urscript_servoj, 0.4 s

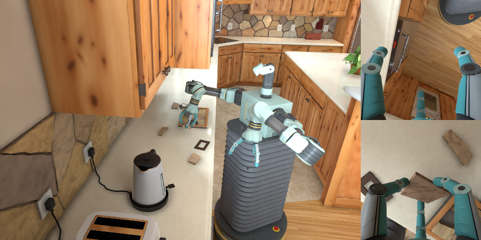R joints 92 50 -73 128 -140 124 -35, 453 -219 85, 32 0 -95, -36 -93 -12, 60, tips 0 -37 146, 33 19 147, -34 19 146. L joints 102 66 -67 131 -131 143 -144, 362 320 148, 17 5 -98, -89 -42 -18, 142, tips 0 82 147, 71 -41 147, -71 -41 147. Torso joints 309. Base. Camera 1100 1231 891, -35 -83 -44, -92 38 1
servoj([1.6058, 0.8710, -1.2695, 2.2360, -2.4382, 2.1729, -0.6154]) # right
rq_move(148) # right
set_thumb([0.000, -0.037, 0.146]) # right
set_index([0.033, 0.019, 0.147]) # right
set_middle([-0.034, 0.019, 0.146]) # right
servoj([1.7824, 1.1504, -1.1759, 2.2778, -2.2784, 2.4977, -2.5162]) # left
rq_move(0) # left
set_thumb([0.000, 0.082, 0.147]) # left
set_index([0.071, -0.041, 0.147]) # left
set_middle([-0.071, -0.041, 0.147]) # left
set_torso([0.309])
set_base([0.000, 0.000, 0.0000])

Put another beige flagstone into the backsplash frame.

servoj([1.6338, 1.1726, -1.2921, 2.2902, -2.2402, 2.2398, -0.8407]) # right
rq_move(175) # right
set_thumb([0.000, -0.029, 0.145]) # right
set_index([0.022, 0.013, 0.144]) # right
set_middle([-0.023, 0.013, 0.143]) # right
servoj([1.7824, 1.1491, -1.1776, 2.2764, -2.2800, 2.4976, -2.5169]) # left
set_base([0.000, 0.000, -0.0002])
